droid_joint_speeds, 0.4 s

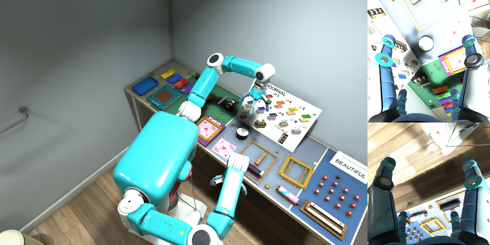R joints 110 31 -67 98 111 -96 4, 356 2 246, 0 0 -100, 0 100 0, 126, tips 0 -73 123, 72 0 123, 0 72 123, -72 0 123. L joints 155 105 -125 107 -63 108 -63, 333 461 318, 0 0 -100, 0 -100 0, 126, tips 0 73 123, 73 0 123, 0 -73 123, -73 0 123. Torso joints 368. Base. Camera 356 -447 1194, -27 57 -77, 91 42 -1

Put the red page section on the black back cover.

[0.00, 0.00, 0.00, -0.01, 0.00, 0.00, -0.01, 0.00, 0.000, 0.000, 0.000, 0.000, 0.000, 0.000, 0.000, 0.000, 0.000, 0.000, 0.000, 0.000, -0.01, -0.01, 0.00, -0.01, 0.00, -0.01, 0.00, 0.00, 0.000, 0.000, 0.000, 0.000, 0.000, 0.000, 0.000, 0.000, 0.000, 0.000, 0.000, 0.000, 0.000, -0.287, 0.000, 0.000]
